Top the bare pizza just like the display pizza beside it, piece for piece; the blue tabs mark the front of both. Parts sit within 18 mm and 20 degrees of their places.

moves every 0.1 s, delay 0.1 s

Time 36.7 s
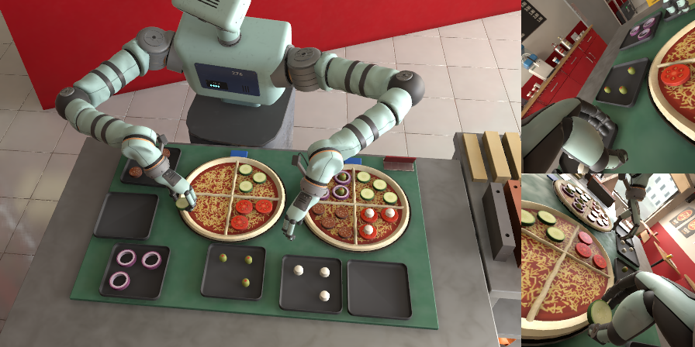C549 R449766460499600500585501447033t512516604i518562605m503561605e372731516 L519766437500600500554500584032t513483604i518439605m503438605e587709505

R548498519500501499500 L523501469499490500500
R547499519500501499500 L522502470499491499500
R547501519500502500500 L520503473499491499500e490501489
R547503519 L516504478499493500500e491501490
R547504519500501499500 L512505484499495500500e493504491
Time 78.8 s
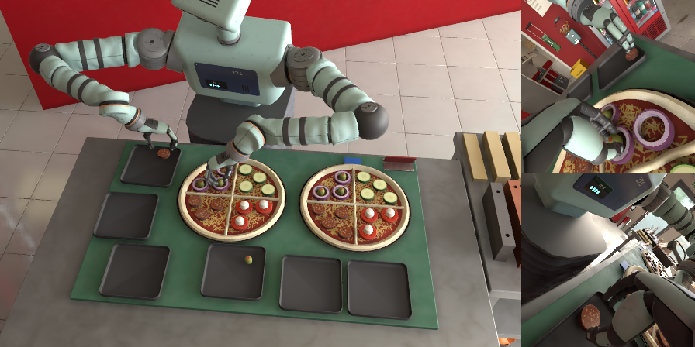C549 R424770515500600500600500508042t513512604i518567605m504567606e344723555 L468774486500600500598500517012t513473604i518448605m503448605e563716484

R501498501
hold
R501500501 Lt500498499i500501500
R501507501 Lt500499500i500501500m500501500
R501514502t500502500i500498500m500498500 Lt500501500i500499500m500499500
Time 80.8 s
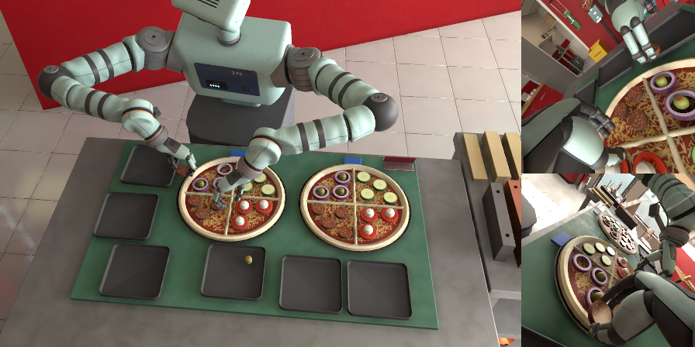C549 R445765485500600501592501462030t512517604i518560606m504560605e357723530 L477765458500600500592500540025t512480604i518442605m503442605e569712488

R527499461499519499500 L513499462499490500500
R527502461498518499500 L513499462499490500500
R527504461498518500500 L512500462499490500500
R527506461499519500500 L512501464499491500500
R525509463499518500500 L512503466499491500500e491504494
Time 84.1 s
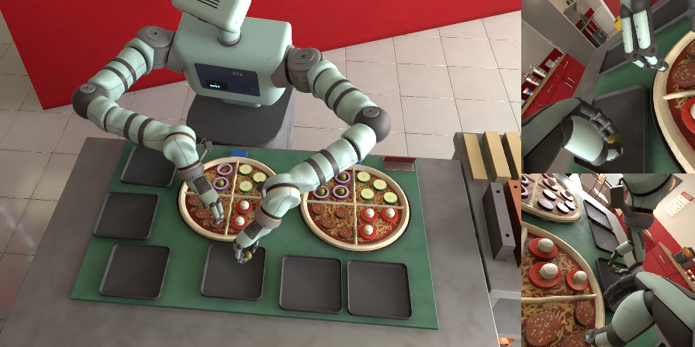C549 R464765452500600500559500420050t513508605i518571606m504571605e386720508 L488772426500600500579500561013t513473604i518448605m503448605e565718484

R468477505 L490485541500516500500
R468481505 L490490542500517500500e507496505
R469485505 L490493543501517500500e503495503
R473489505 L489494544501517500500
R478491503 L489495544501517500500
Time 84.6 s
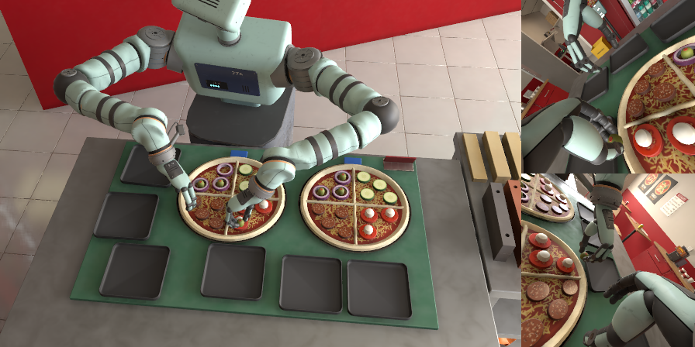C549 R447754454500600500560500420052t513507605i518572606m504572605e373715516 L483765447500600499594500535012t513473604i518449605m503448606e570714488

R486494502 L490497544501517500500
R492497502 L490499544501518500500
L489500544500518500500
R499498502 L489501544500517500500
L489502544501517500500
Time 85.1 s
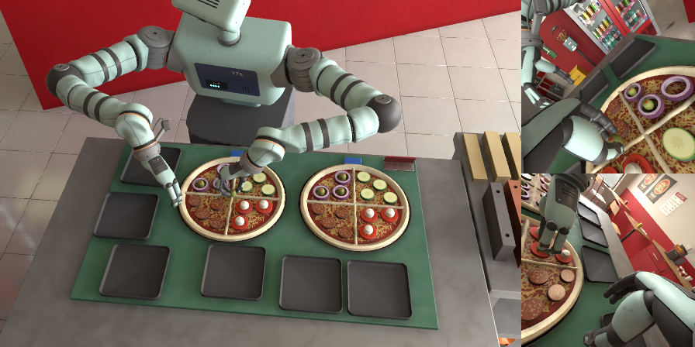C549 R440751455500600500560500420052t513507605i518572606m504572605e369714520 L478764470500600499600500504012t513473604i518449605m503448606e571714489

R500498501 L489504544501517500500
L490506543501517500500e488504492
L491509540501516500500
L492513532501512500500
L495515522500508500500
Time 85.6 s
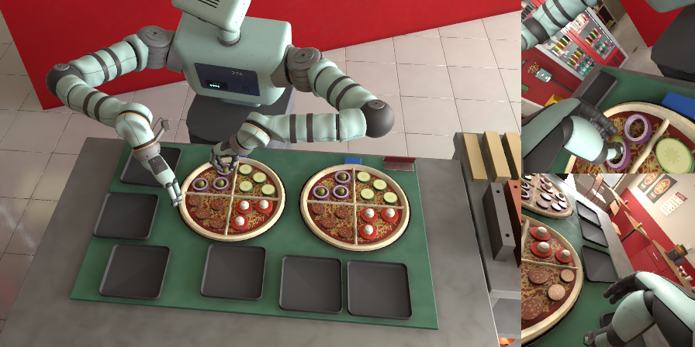C549 R440751455500600500560500420052t513507605i518572606m504572605e369714520 L472768493500600500596500473012t513473604i518449605m503448606e566716485

L498513512
L499509504
hold
L500500501
hold
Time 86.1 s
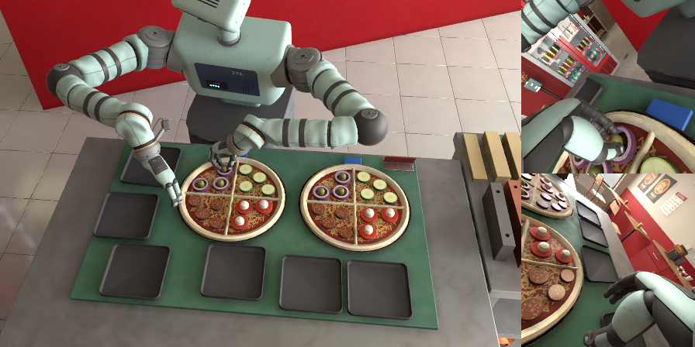C549 R440751455500600500560500420052t513507605i518572606m504572605e369714520 L471774499500600500594500466012t513473604i518449605m503448606e563720483

hold
hold
hold
R501499501
L501499500
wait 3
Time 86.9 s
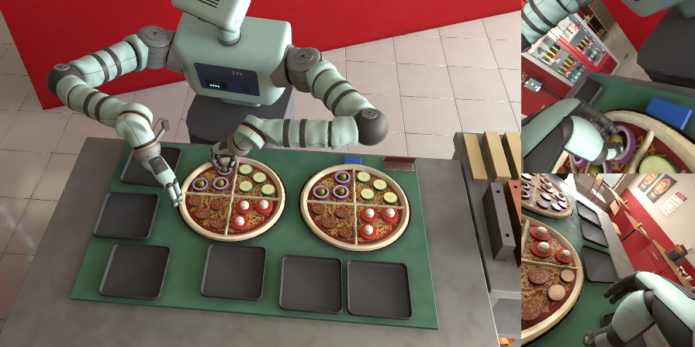C549 R440751455500600500560500420052t513507605i518572606m504572605e369714520 L471774499500600500594500466012t513473604i518449605m503448606e564720483

Lt500498500i500501500m500501500
L500499501t500501500i500501500m500501500
Li500499500m500499500
Lt500501500i500498500m500498500
L500496501t500502500i500497500m500497500
L500491502t500499500i500500499m500500499
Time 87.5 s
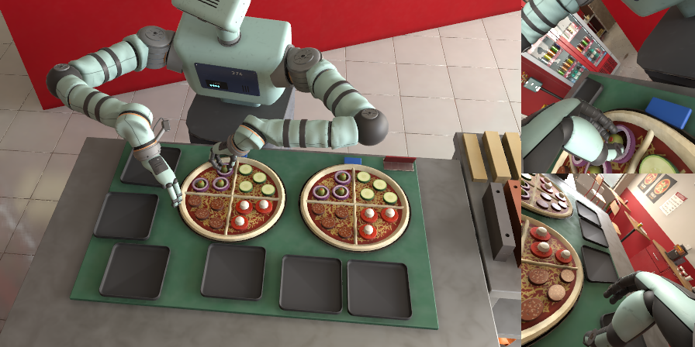C549 R440751455500600500560500420052t513507605i518572606m504572605e369714520 L471774498500600500594500466015t513475605i518447606m503447606e564720483

L498481503t500505500i500495500m500495500
L496472506t500510500i500490500m500490500
L489464515t500512500i500488500m500488500
L482460524
L478465529
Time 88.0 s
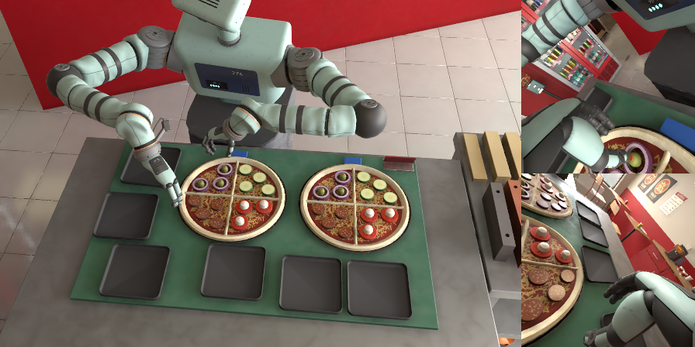C549 R440751455500600500560500420052t513507605i518572606m504572605e369714520 L467761503500600500594500466036t513485605i518436605m503436606e561713483

L479475529e472479496
L484485522e479486497
L490492514e486493498
L496496507
hold
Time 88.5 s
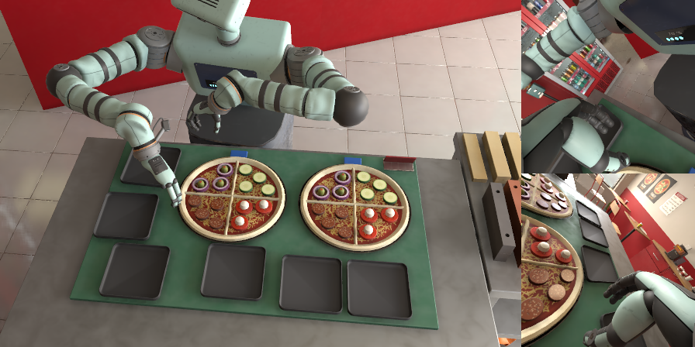C549 R440751455500600500560500420052t513507605i518572606m504572605e369714519 L459751514501600499594499466041t512487605i518434605m503434606e549702482

hold
hold
hold
hold
hold
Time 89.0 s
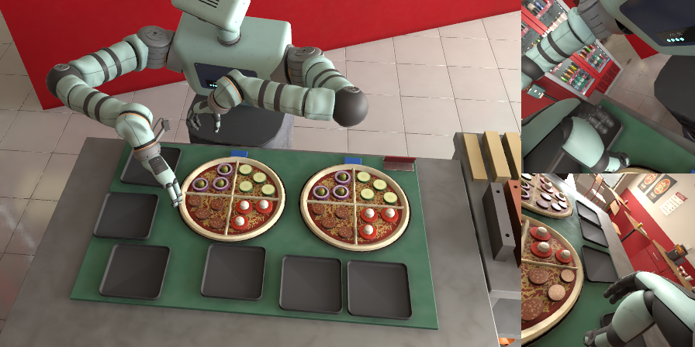C549 R440751455500600500560500420052t513507605i518572606m504572605e369714520 L459751514500600500594500466041t512487605i518434605m503434606e549702482

hold
hold
hold
hold
hold
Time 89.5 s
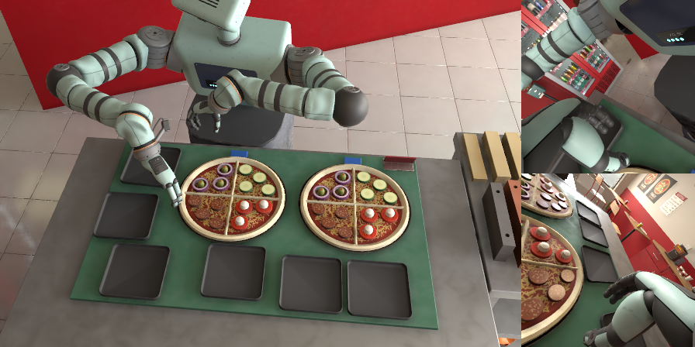C549 R440751455500600500560500420052t513507605i518572606m504572605e369714520 L459751514500600500594500466041t512487605i518434605m503434606e549702482

done
